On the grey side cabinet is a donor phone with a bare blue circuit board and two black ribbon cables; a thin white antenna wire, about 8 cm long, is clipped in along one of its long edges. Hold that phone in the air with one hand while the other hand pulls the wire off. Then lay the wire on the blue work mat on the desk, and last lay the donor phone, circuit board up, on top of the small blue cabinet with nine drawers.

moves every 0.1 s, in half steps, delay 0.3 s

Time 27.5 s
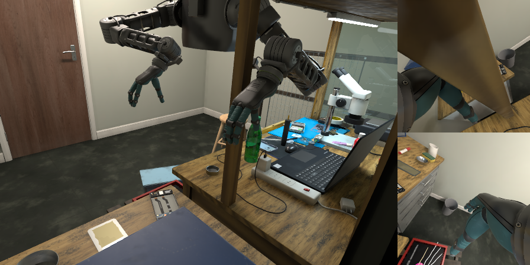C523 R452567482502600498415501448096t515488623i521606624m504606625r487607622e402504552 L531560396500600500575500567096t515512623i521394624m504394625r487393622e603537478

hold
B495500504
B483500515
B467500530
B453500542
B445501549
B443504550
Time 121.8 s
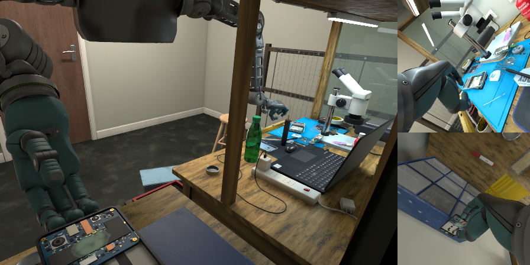C523 R469537295568500426500600500033t515523624i521571625m504570625r488571622e363485370 L616608573535586536411543483010t518471607i518435608m507457574r490459566e559490559

R511500488
hold
hold
hold
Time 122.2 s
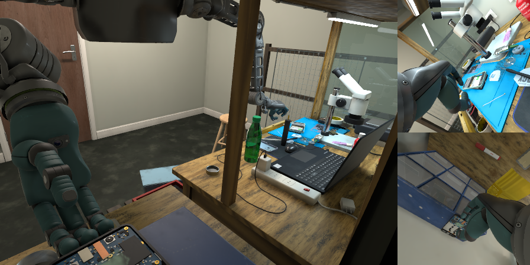C523 R474537290568500426500600500033t515523624i521571625m504570625r488571622e370485368 L617608573535586536411543483010t518471607i518435608m507457574r490459566e559490559

R477500524
R454498548
R436496564
R436488567
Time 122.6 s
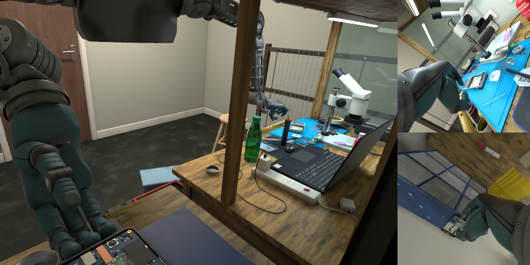C523 R475537289568500426500600500033t515523624i521571625m504570625r488571622e371485367 L617608573535586536411543483010t518471607i518435608m507457574r490459566e559490559

R437482565
R442480562
R452482551
R463486540
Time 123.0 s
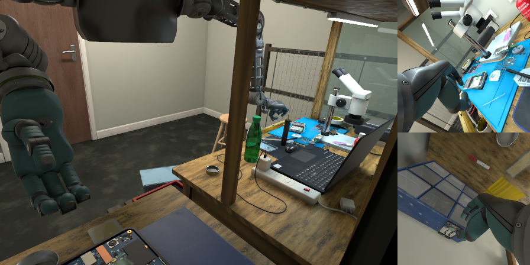C523 R462536303567500426500600500033t515523624i521571625m504570625r488571622e357484372 L617608573535586536411543483010t518471607i518435608m507457574r490459566e559490559

R479492523
hold
hold
hold
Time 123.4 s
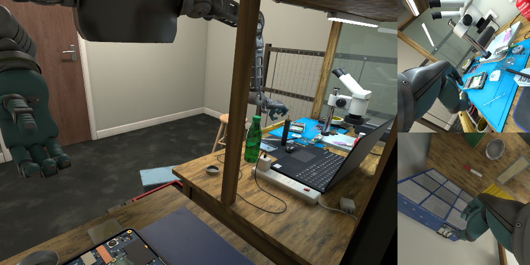C523 R453532313568500426500600500033t515523624i521571625m504570625r488571622e344482379 L616608573535586536411543483010t518471607i518435608m507457574r490459566e559490559

hold
hold
hold
hold
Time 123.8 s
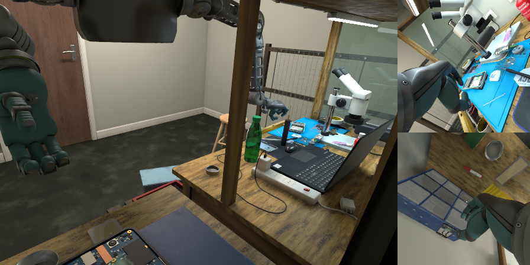C523 R453532313568500426500600500033t515523624i521571625m504570625r488571622e343482380 L617608573535586536411543483010t518471607i518435608m507457574r490459566e559490559

hold
hold
hold
hold
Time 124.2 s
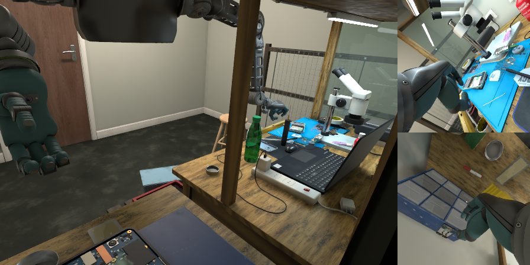C523 R453532313568500426500600500033t515523624i521571625m504570625r488571622e343482380 L617608573535586536411543483010t518471607i518435608m507457574r490459566e559490559

hold
hold
hold
hold
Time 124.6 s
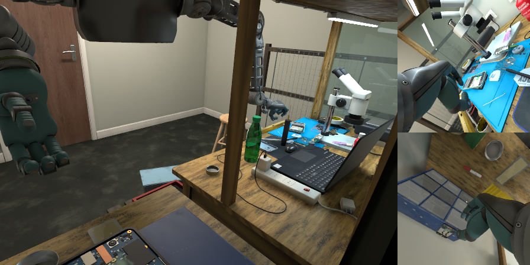C523 R453532313568500426500600500033t515523624i521571625m504570625r488571622e343482380 L617608573535586536411543483010t518471607i518435608m507457574r490459566e559490559

done
